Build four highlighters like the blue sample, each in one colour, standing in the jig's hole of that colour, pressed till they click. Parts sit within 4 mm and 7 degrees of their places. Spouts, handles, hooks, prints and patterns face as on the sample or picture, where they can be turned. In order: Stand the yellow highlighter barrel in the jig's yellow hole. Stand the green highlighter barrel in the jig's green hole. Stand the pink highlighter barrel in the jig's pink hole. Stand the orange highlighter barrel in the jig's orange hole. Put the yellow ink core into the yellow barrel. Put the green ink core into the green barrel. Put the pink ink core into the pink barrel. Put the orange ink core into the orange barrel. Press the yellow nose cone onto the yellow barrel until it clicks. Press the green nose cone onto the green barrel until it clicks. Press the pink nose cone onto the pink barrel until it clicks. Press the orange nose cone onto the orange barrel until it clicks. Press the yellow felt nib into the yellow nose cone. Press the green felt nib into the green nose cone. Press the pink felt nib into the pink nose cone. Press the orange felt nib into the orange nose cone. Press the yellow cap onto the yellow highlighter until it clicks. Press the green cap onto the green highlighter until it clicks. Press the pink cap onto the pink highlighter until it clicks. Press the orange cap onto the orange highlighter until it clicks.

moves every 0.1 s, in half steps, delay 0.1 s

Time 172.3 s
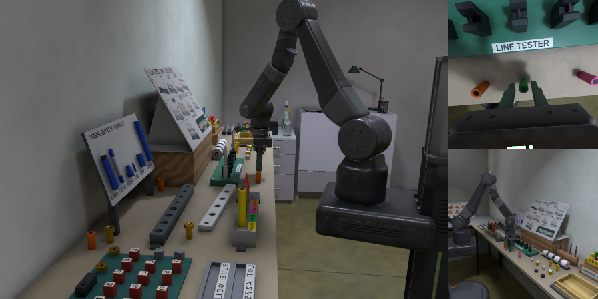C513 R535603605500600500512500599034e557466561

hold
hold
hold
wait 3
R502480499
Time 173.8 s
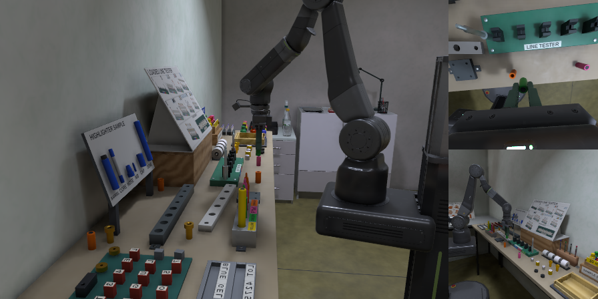C513 R532579587500600500512500599018e572453541

R483482391
R483482391
R483482391
R482482392
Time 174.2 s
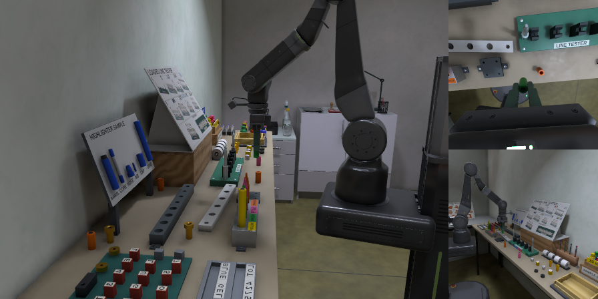C513 R528575563500600501512499599018e579449528

R482482392
R482484392
R482484392
R482482392
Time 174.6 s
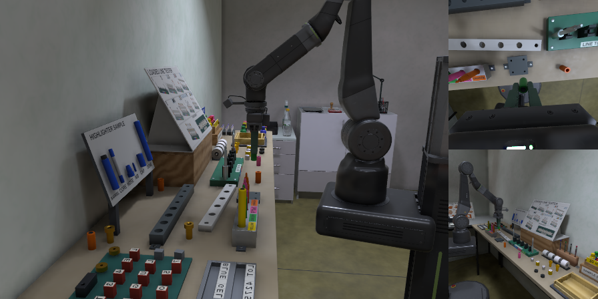C513 R524571540500600501512499599018e586447520

R482482392
R481482391
R481482391
R482482392
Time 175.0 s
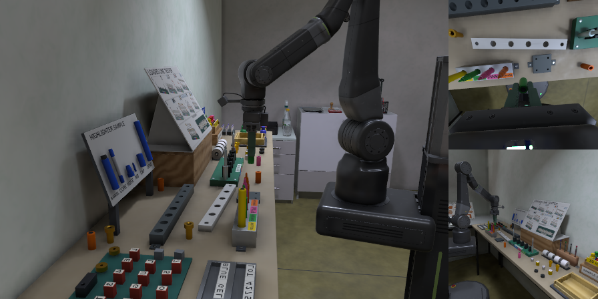C513 R520567513500600501512499599018e589447514

R480482394
R479484392
R482484392
R484492401
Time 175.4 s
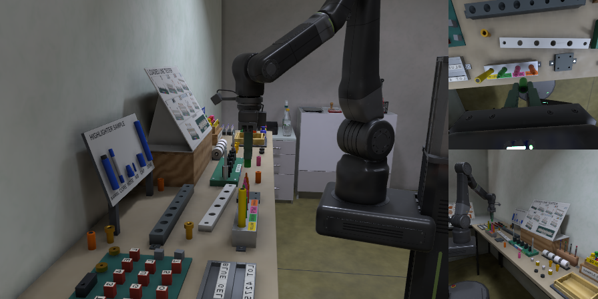C513 R517563492500600501512499599018e587447511

R486502417
R489518447
R494528479
R499522496
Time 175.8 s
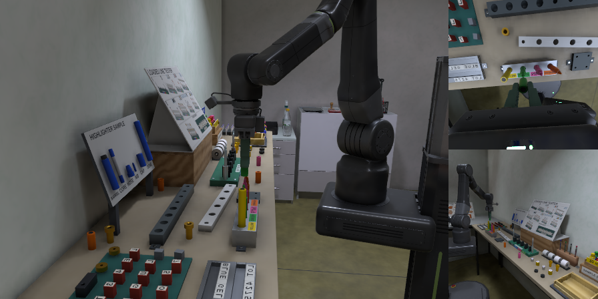C513 R514565477500600500512500599018e582449504

R500508500500500500500
hold
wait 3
R501498504
R502498506
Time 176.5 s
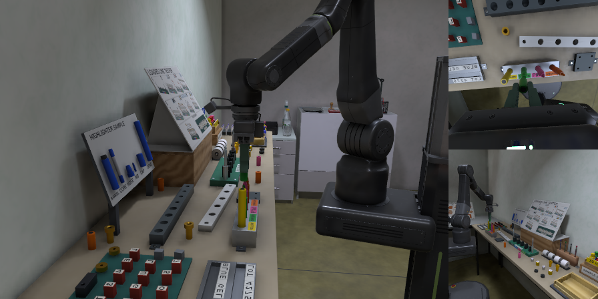C513 R514567477500600500512500599018e580449503

hold
R501500502
hold
hold
R501510502
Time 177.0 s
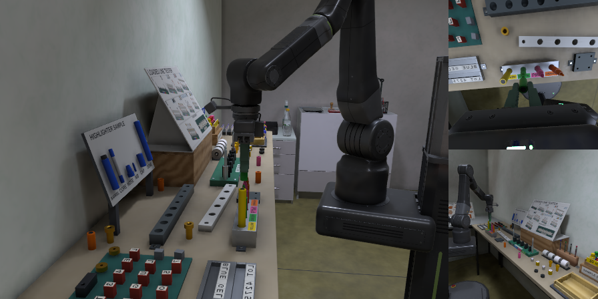C513 R514567477500600500512500599018e580449503

R501522502
R501532502
R501536502
R501536502
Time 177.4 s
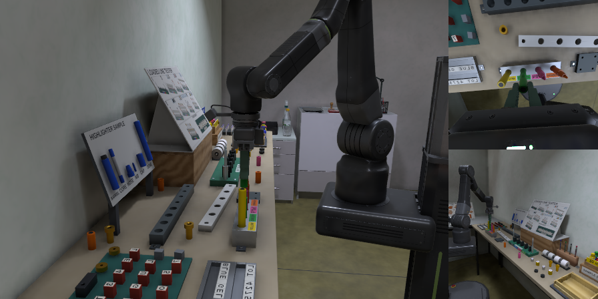C513 R514573477500600500512500599018e578450501

R501534502
R501530502
R501526502
R504528502
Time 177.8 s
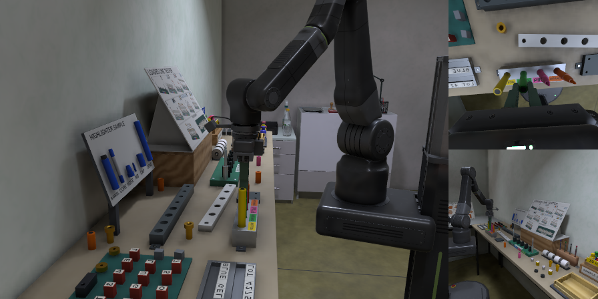C513 R514579477500600500512500599018e573452498

R504536502
hold
hold
R502518503
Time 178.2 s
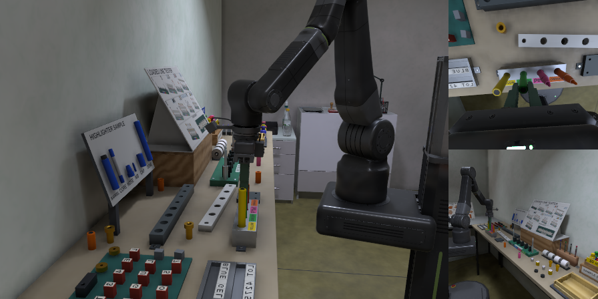C513 R514580477499600500512500599018e572452497

R502504503
R502492503
R504482502
R504484502
